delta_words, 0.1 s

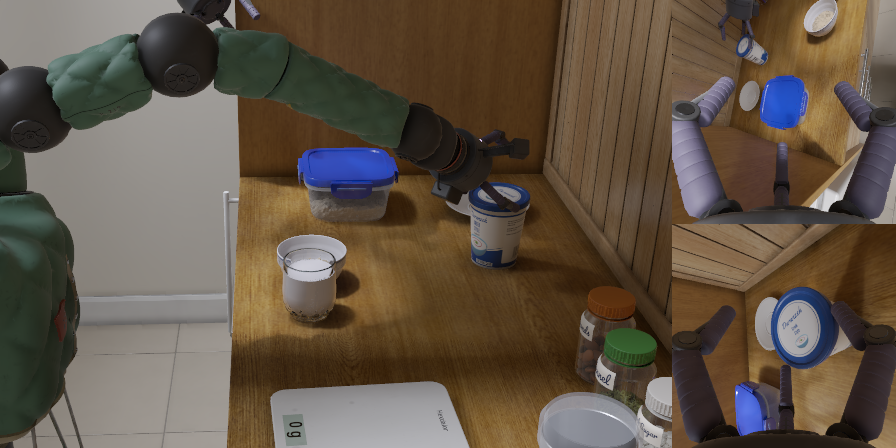R 260 578 1424, 60 54 59, 42 42 -80, 99. L -155 426 1658, 58 53 -62, -80 24 -55, 102. Camera 716, 1 42 91, 100 -2 0

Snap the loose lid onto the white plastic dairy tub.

R right 2 down 2 tipnear 2 tipleft 2 close 6 L right 0 tipaway 0
